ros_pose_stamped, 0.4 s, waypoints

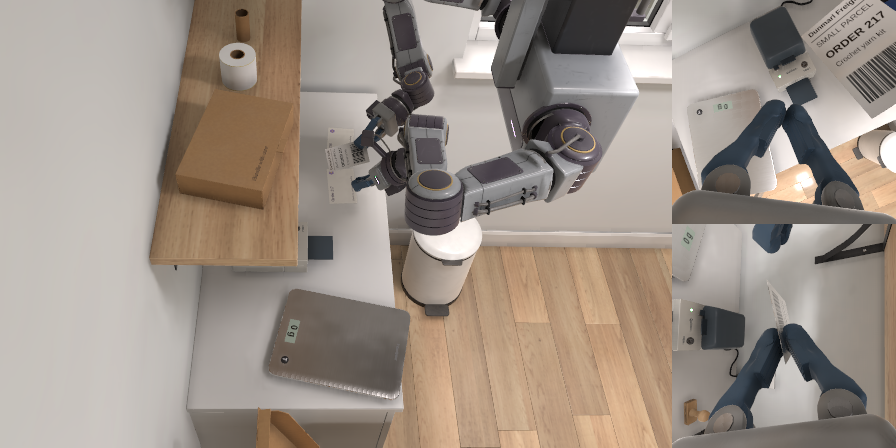R 357 -16 1223, 70 63 -34, 25 23 94, 0. L 363 81 1208, 62 -22 -75, -58 -78 -25, 0. Base. Camera 487 954 2253, -5 -59 -80, -100 2 5
right_pose: {position: {x: 0.3572, y: -0.0160, z: 1.2234}, orientation: {x: 0.332, y: 0.750, z: 0.524, w: 0.232}}
right_gripper: {position: 0.0000}
left_pose: {position: {x: 0.3629, y: 0.0814, z: 1.2082}, orientation: {x: -0.874, y: 0.334, z: -0.353, w: 0.008}}
left_gripper: {position: 0.0000}
base: {forward: 0.0000, left: 0.0000, turn_left: 0.000}

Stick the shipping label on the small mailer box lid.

right_pose: {position: {x: 0.3572, y: -0.0160, z: 1.2239}, orientation: {x: 0.332, y: 0.749, z: 0.524, w: 0.232}}
left_pose: {position: {x: 0.3629, y: 0.0813, z: 1.2088}, orientation: {x: -0.874, y: 0.334, z: -0.353, w: 0.007}}
left_gripper: {position: 0.0003}
base: {forward: -0.0012, left: 0.0265, turn_left: -0.032}
